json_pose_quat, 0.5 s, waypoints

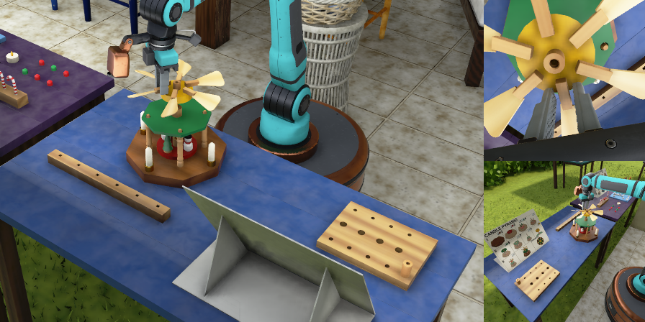R 734 -19 241, 2 -1 -100, 52 85 0, 22. Camera 1942 958 1230, -67 -40 -62, -54 84 5
{"arm": {"position": [0.734, -0.019, 0.241], "rotation": [0.010, 0.271, 0.962, -0.004], "gripper": 0.022}}

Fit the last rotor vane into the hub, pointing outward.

{"arm": {"position": [0.733, -0.019, 0.262], "rotation": [0.009, 0.268, 0.963, -0.004]}}
